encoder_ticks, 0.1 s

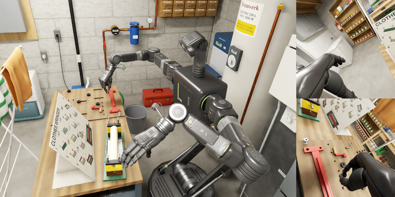R joints 98 93 -92 99 106 -58 -29, 423 -477 106, 0 -1 -100, 87 50 0, 4, tips 15 33 124, 16 58 126, 7 45 62, -10 42 56, -22 42 51. L joints 93 72 -62 124 54 -84 59, 495 329 273, 34 7 -94, -92 -18 -35, 96, tips 15 12 123, 21 -106 124, 4 -106 125, -13 -107 122, -28 -104 102. Torso joints 240. Base. Camera 682 844 881, -34 -77 -54, -92 38 3
3160,3107,1006,3175,3259,1390,1721,4,15,33,124,16,58,126,7,45,62,-10,42,56,-22,42,51,3110,2867,1343,3461,2666,1098,2716,96,15,12,123,21,-106,124,4,-106,125,-13,-107,122,-28,-104,102,240,0,0,2048

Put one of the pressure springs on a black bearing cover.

3157,3073,1035,3260,3191,1395,1865,0,16,41,122,17,50,123,7,46,62,-10,42,57,-22,42,51,3110,2867,1343,3460,2666,1098,2716,96,15,12,123,21,-106,124,4,-106,125,-13,-107,122,-28,-104,102,240,0,0,2048
